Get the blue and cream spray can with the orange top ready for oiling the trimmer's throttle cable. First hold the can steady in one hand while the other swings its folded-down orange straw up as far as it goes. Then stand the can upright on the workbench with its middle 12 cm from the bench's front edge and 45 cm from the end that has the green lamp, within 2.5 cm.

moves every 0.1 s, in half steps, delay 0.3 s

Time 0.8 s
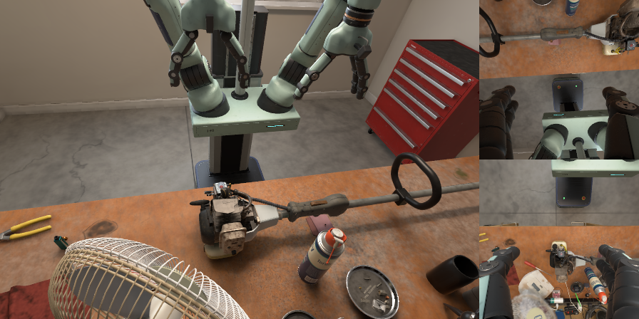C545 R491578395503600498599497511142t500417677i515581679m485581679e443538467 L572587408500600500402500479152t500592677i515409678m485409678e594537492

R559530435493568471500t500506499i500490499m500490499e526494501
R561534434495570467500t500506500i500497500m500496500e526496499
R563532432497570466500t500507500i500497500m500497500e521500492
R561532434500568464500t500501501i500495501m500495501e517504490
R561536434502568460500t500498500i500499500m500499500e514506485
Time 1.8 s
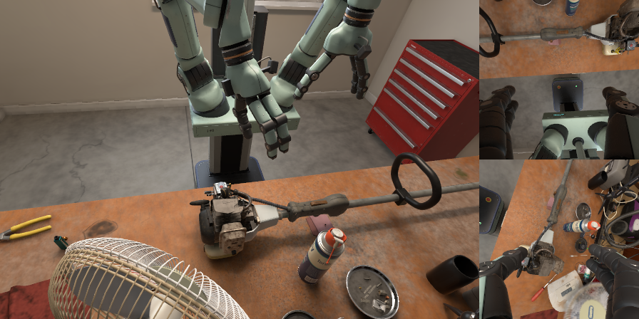C545 R523596361537589472535459416110t500431677i515563678m485563678e456539459 L572587408500600500402500479152t500592677i515409678m485409678e594537492

R547574450517560447500
R545580456519556446500
R542590462521552446500m500501500
R538596466523546448500
R529598471516532463500
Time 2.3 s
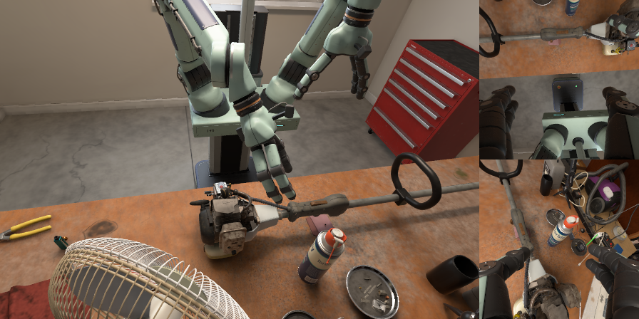C545 R538613346554574459469472409105t500435677i515563678m485563678e459543452 L572587408500600500402500479152t500592677i515409678m485409678e594537492

R522590476508518481500
R519568486
R513544491
R504522496
hold
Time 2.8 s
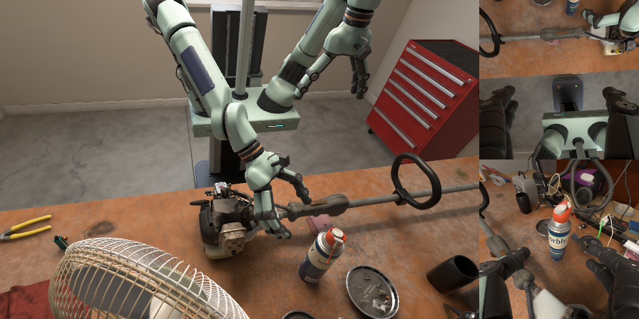C545 R547636338562562452438500421105t500435677i515563678m485563678e458553438 L572587408500600500402500479152t500592677i515409678m485409678e594537492

hold
hold
R509508493t500502500i500498500m500499500
R521518486t500505500i500495500m500496500
R537534474
R550546465i500495500m500496500
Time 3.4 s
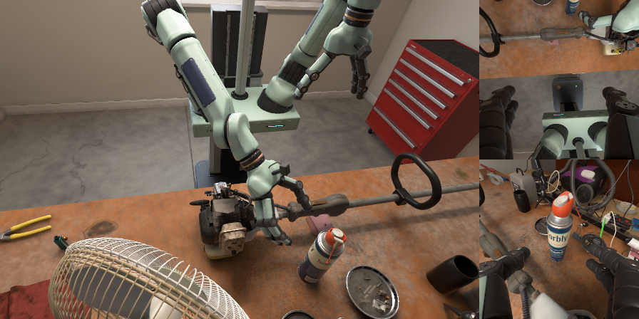C545 R548640337562562451438500421105t500435677i515563678m485563678e458556434 L572587408500600500402500479152t500592677i515409678m485409678e594537492

R556554459i500495500m500495500
R556552461t500501500i500495500
R548544467t500502500i500495500m500495500
R537536472t500503500i500495500m500495500
R524524480t500504500i500495500m500495500
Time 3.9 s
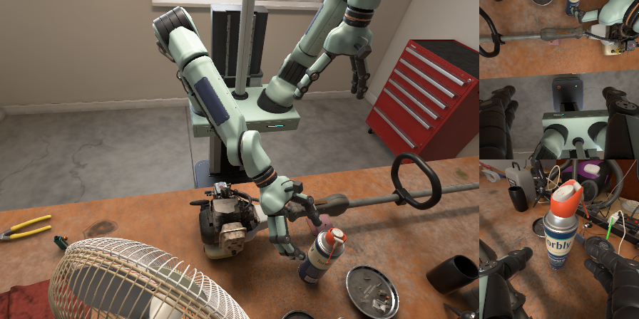C545 R558650330562562452439500421096t500440677i515557678m485559678e467565426 L572587408500600500402500479152t500592677i515409678m485409678e594537492

R515516487i500495500m500495500
R507506495t500503500i500495500m500495500
Rt500503500i500495500m500495500
R500498500t500504500i500495500m500495500
Rt500504500i500495500m500495500
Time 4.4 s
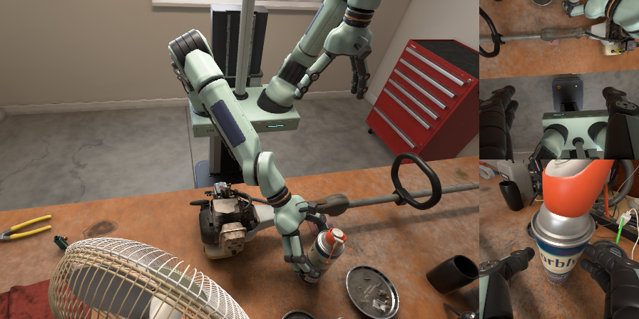C545 R567658323562562452439500421085t500444677i515550678m485551678e476574419 L572587408500600500402500479152t500592677i515409678m485409678e594537492

Rt500504500i500495500m500495500
Rt500505500i500495500m500495500
Rt500505500i500495500m500495500
Rt500505500i500495500m500495500
Rt500505500i500501500m500499500
